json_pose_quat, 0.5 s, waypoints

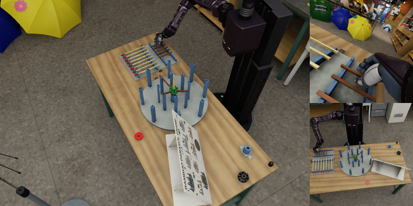R 435 -463 17, 33 8 -94, 22 -98 -1, 16, tips 12 25 105, 20 53 106, 5 54 106, -8 34 56, -18 33 50. Base. Camera 798 999 1310, -12 -58 -81, -96 28 -6
{"arm": {"position": [0.435, -0.463, 0.017], "rotation": [0.021, -0.979, -0.108, -0.170], "gripper": 0.016, "thumb": [0.012, 0.025, 0.105], "index": [0.020, 0.053, 0.106], "middle": [0.005, 0.054, 0.106], "ring": [-0.008, 0.034, 0.056], "little": [-0.018, 0.033, 0.050]}, "base": [0.000, 0.000, 0.000]}

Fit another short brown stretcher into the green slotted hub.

{"arm": {"rotation": [0.022, -0.979, -0.112, -0.170], "gripper": 0.002, "thumb": [0.012, 0.031, 0.105], "index": [0.020, 0.045, 0.106], "middle": [0.005, 0.047, 0.105], "ring": [-0.008, 0.033, 0.056], "little": [-0.018, 0.033, 0.048]}, "base": [0.000, 0.000, -0.001]}
